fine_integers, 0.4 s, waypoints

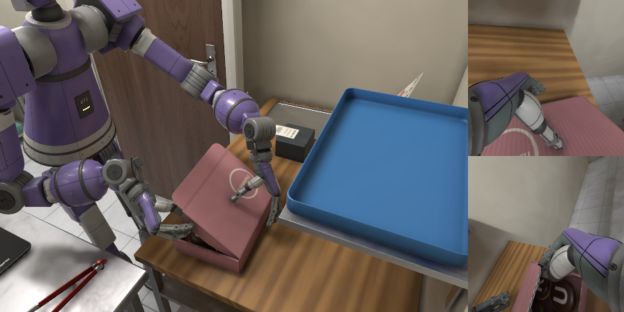R 458 -94 130, 76 52 -39, 39 -85 -36, 6, tips 15 34 125, 21 53 126, 4 56 126, -13 54 122. L 562 49 97, -29 -61 -73, -89 -10 44, 96, tips 15 12 123, 21 -106 124, 4 -106 125, -13 -107 121. Base. Camera 893 -538 818, -43 66 -62, 86 51 -4
45776,-9438,13005,-22419,-2235,-13130,591,1488,3392,12481,2100,5344,12599,437,5621,12558,-1284,5384,12182,56207,4927,9701,19020,-14683,2011,9600,1490,1244,12274,2124,-10569,12380,370,-10640,12489,-1261,-10671,12148,0,0,0

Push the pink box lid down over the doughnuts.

41833,-10641,14005,-22461,-2203,-13023,2479,1480,2377,12388,2022,6732,12486,435,6806,12478,-1285,6544,12083,56036,4824,9301,18988,-14817,1879,9600,1474,1230,12276,2118,-10575,12376,376,-10662,12486,-1253,-10666,12153,10,7,0
